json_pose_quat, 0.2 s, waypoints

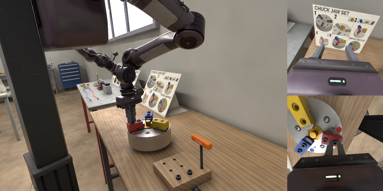R 248 -5 921, 0 0 -100, -100 -4 0, 13. L 540 374 1060, 81 -15 -57, -18 -98 0, 70. Base. Camera -198 -628 1232, 63 73 -26, 74 -67 -10
{"right": {"position": [0.248, -0.005, 0.921], "rotation": [0.002, -0.721, 0.693, 0.001], "gripper": 0.013}, "left": {"position": [0.540, 0.374, 1.060], "rotation": [0.041, 0.883, -0.079, 0.462], "gripper": 0.070}, "base": [0.000, 0.000, 0.000]}

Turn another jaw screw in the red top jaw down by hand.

{"right": {"position": [0.248, -0.006, 0.920], "rotation": [-0.001, -0.529, 0.849, 0.001], "gripper": 0.008}, "left": {"rotation": [0.041, 0.883, -0.079, 0.461]}}
